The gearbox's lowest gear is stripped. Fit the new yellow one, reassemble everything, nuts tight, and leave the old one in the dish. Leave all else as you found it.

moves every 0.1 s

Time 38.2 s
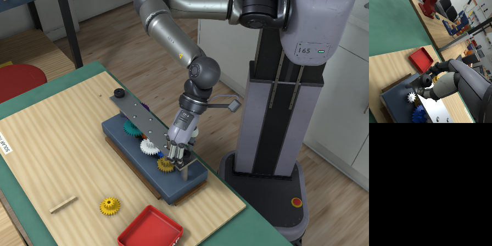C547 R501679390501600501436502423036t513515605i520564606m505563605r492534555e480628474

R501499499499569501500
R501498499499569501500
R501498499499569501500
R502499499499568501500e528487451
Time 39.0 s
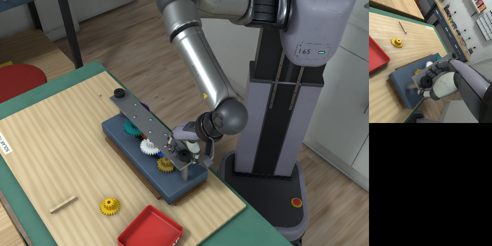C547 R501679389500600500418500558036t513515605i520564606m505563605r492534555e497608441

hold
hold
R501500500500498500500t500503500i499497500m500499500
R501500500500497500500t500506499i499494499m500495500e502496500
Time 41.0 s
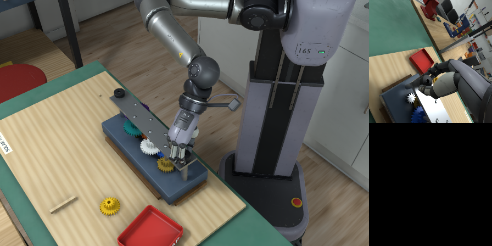C547 R502679389500600501456501410023t513522604i520557605m505558605r492535548e480633478

R499500501499437500500
R499499500500436500500t501511497m500493498r500501499
R499499500500435500500
R499500500500433499500
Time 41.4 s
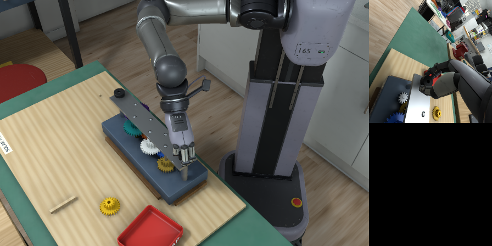C547 R501679389500600501521501402023t513522604i520557605m504558605r492535547e480641483

R500500500499432500500
R500499500499432500500
R500499499499432500500
R501499499500431499500
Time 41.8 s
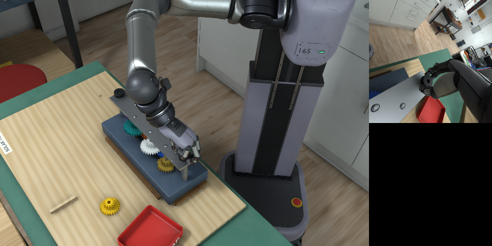C547 R501679390499600501586501449023t514523604i521558606m504558605r492536547e481623469

R502499499500430499500t499510497i498493498m501493498r500501500e522479435
R502499499500430499500
R502499500501431500500
R502499500501431500500
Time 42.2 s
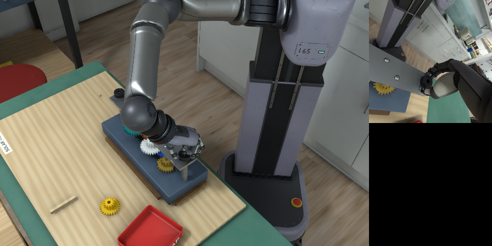C547 R501679389500600499592500539023t514522604i520558605m505558605r492537547e489617448

R502499500501441501500
R502499500501463500500
hold
R501499501501495501500
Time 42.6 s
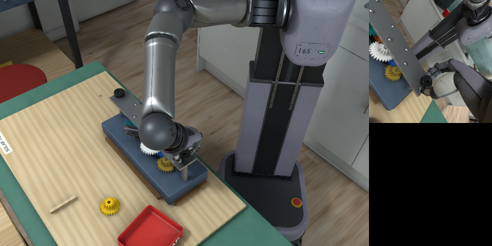C547 R501679389501600500560500580023t514522604i520557605m505557605r492537547e495616439

hold
hold
R502499500500501501500t498506499i500497499m500497499
R502499500500504500500t500501500i500499500m500499500
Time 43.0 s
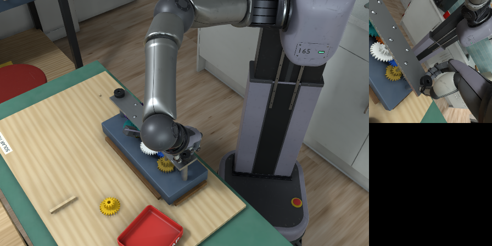C547 R501679389500600500560500580023t514521604i520557605m505557605r492537547e495616439

R502499500500508500500t500499500i500501500m500501500
R501499500500516500500t500498500i499503500m500503500
R501499501500533501500t500497500i499504500m500504500
R501499501500551501500t500497500i500503500m500504500
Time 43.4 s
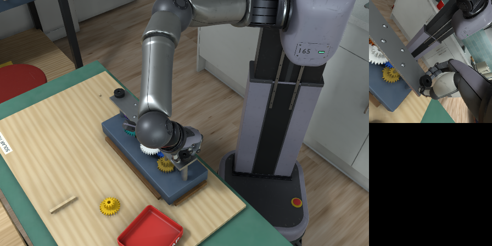C547 R501679389500600500574500567029t514519604i519561605m505560605r492537547e494616441

R500499502500562500500m500503500r500499502
R500499502500567499500t499498500i500501500r500498505e473510555
R500499502500568499500i500501500r500498506
R501499502500568500500r500499505
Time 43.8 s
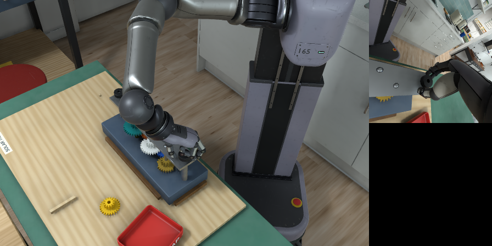C547 R500679389499600500600501495034t514516604i520563605m505563605r492535551e485619458

R502499501500567500500t499499500r500499504
R504499500499566500500
R504499499499565499500e493561546
R503499498498565499500e500557533
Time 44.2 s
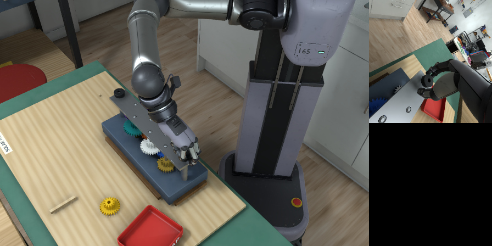C547 R501679390499600501566502425035t513516604i520563605m505563605r492534555e480634478

R500498498499566500500
R499498499499567500500
R500498499499567501500
R501498499499568501500
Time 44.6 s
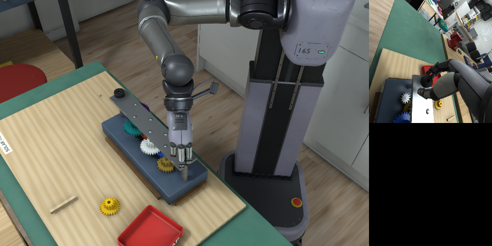C547 R501679390500600502493502400035t513516604i520563605m505563605r492534555e480642483

R501498498498569501500
R501498498498569501500
R500499499498569501500
R501499499499569501500
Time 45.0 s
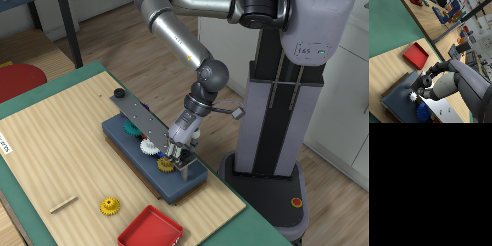C547 R501679390500600501428501430035t513516604i520563605m505563605r492534555e482622469

R501499499499569501500
R502498499499569501500
R502499499499568500500
R502499500500567500500e530487457
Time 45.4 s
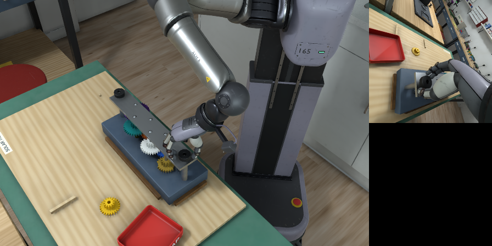C547 R501679389500600500400500507035t513516604i520563605m505563605r492534555e492609448

R502499500500551500500
R502498500500529501500
hold
hold
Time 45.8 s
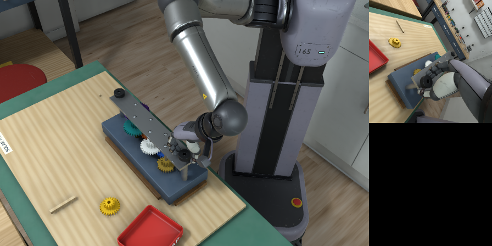C547 R501679389500600500419500559035t513516604i520563605m505563605r492534555e498607441

hold
R501499500500500500500t500502500i500498500m500498500
Rt500505500i500495500m500495500e503496499
R502500500i500495500m500495500
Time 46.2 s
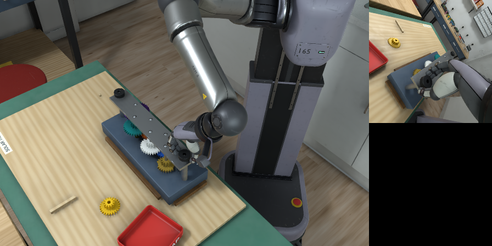C547 R501679389500600500420500559033t513516604i520562605m505562605r492534555e498607440

Rt500505500i500495500m500495500
Rt500504500i500495500m500499500e502496500
R501499501t499500500i500499500m500499500
Rt500511497i499494498m500494497r500500499
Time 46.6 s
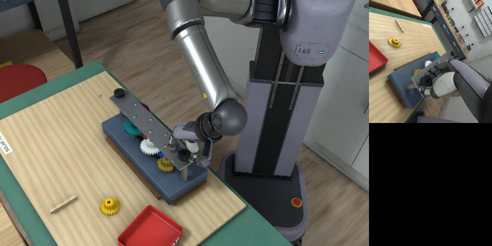C547 R501679389500600500420500559026t513520605i520558606m505559606r492534555e499606440

Rt502521493i499490497m500489496r500500497
Rt502520494
R501499501500495500500t502520494i499490497m500490497
R501499501500488500500i498489497r500500498e500494505
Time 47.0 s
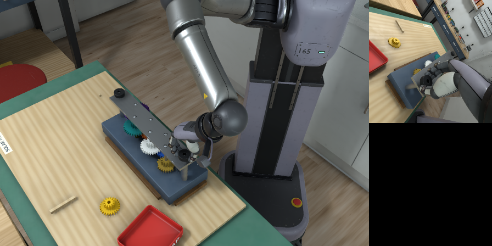C547 R501679389500600500419500558022t513522604i521557605m505557605r492534552e499605440

R501499500500473500500t502520493m500490496r500500498
R501499500500456500500t501521493r500500498
R500499500500443500500m500489496r500500498e479499535
R500499501500438500500t502524492i498488497m499488496r500500498
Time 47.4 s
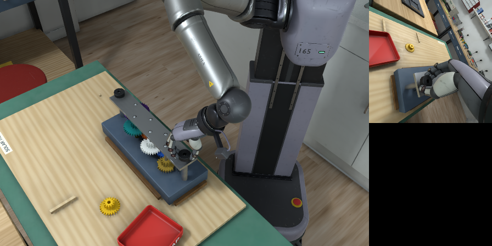C547 R501679389500600500403500526022t513522604i520557605m505557605r492534550e496603447

R500499501500436500500t502527490i498487496m499487495r500501498e467521552
R501499501500436500500t502528489
R500499501500440500500r500501499e468545559
R500499501500446500500r500501499
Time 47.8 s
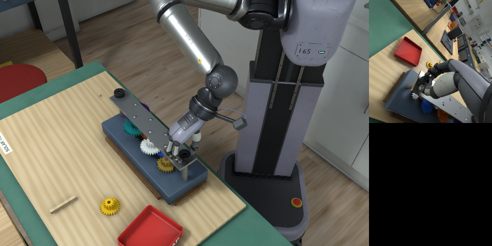C547 R501679389501600501418501443021t515522604i520556605m504556605r492535548e485612466

R501499500500450500500e479577549
R502499499499450500500e489592540
R502500500499448500500e498580531
R501500501500445500500e503548522
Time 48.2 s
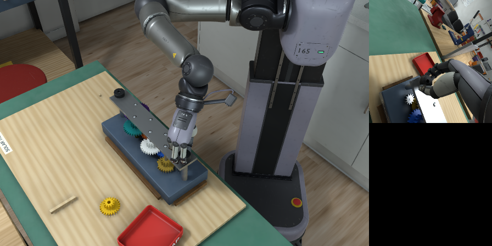C547 R501679389501600500466500406021t514522604i520556605m504556605r492535547e480639481

R500500501500441501500t500527489r500501499e502515514
R500499500500438501500
R500499500499436500500
R500498499499449500500
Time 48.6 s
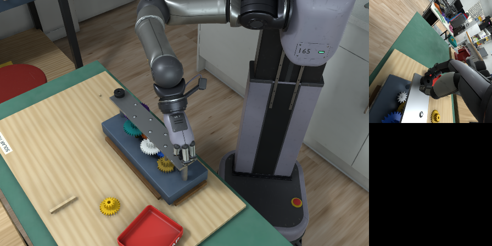C547 R501679390500600501529501404021t513523604i520557605m504557605r492536547e480640483

R500496499499470500500
R501495500
hold
hold
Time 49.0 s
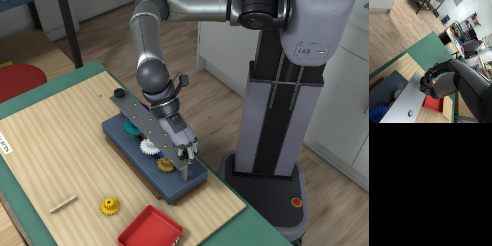C547 R501678389500600500561500421021t513523604i520557605m504557605r492536546e480636480

hold
R501489500500503500500
R497481501500507500500
R483485505500515500500
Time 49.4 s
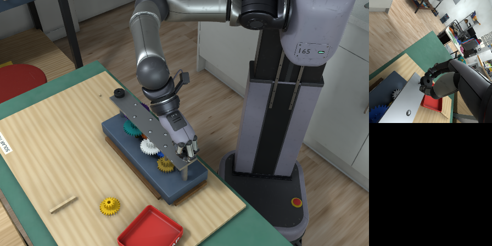C547 R501676389500600500559500419021t513523604i520557605m504557605r492536546e480636480

R467497509500522500500
R453508512500528500500
R445513514500530500500
R444519514500531500500
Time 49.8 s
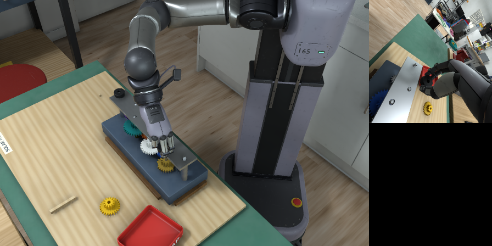C547 R486675393501600500531500405021t512523604i520557605m504557605r492536546e481647486

R446525514500532501500
R448529513500532501500
R448531513501532501500
R448531513501532501500t502526490i498486495
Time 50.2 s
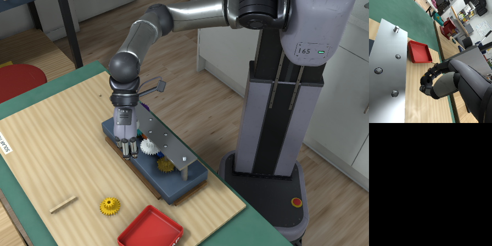C547 R467685398501600500493500400021t512523604i520557605m504557605r492536546e483654492

R448531513500532501500e504509506
R448531513500532501500e502506501
R448531513500532501500e501503498
R449530512500531501500e498497494
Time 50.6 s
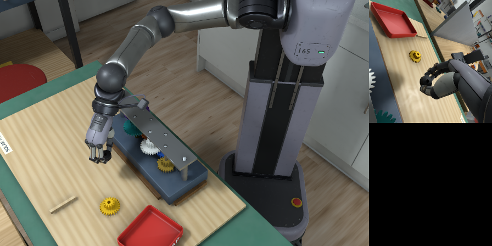C547 R449696402501600500456501410021t512523604i520556605m504557605r492536546e484656493

R452529511500529501500e497495491
R460526509500526501500
R470524507500521501500e495489488
R483519505500515501500e495487490
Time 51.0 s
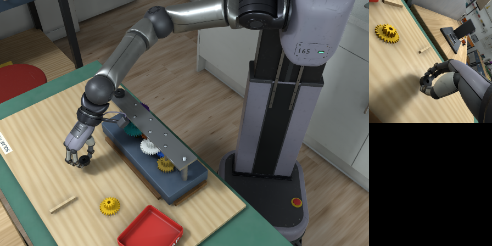C547 R434706406501600500429501429021t512523604i520556605m504557605r492536546e483653489

R492515503500509501500e496488493
R498509501t504526490m501487495
hold
hold
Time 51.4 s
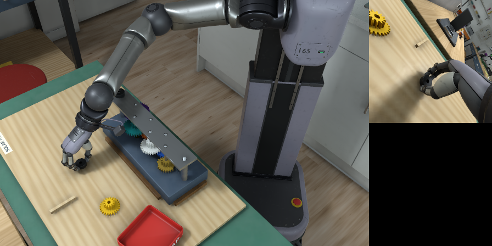C547 R431710406500600500424500435021t512523604i520556605m505557605r492536546e482650488

hold
Rt503520493i498489497m500490496
Rt501507498i499496499m500497499
Rt500499500i500501500m500501500
R502500500t500498500i500502500m500502500
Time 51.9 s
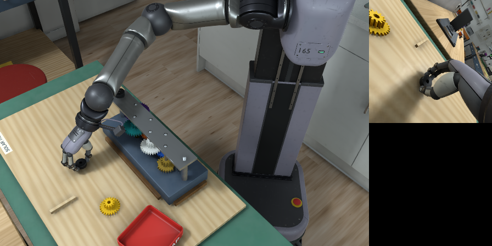C547 R431710406500600500424500435024t512521604i521557605m505557605r492536546e482650488

Rt500498500i500504500m500504500
R502498500t500497500i500504500m500504500
R501487500t500492500i500509500m500509500r500499504
R501474500i499506500m500506500r500497505
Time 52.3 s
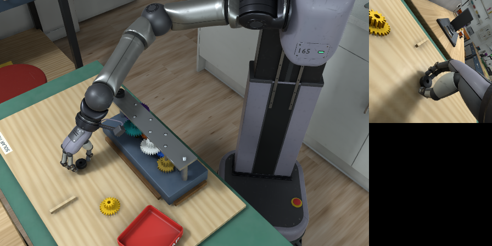C547 R431709406500600500424500435033t512517604i521563605m505563605r492536547e482650488

R502465500t501495500i499503500m500503500r500498506
R502464500r500499505
R501474500
R501486500r500500502
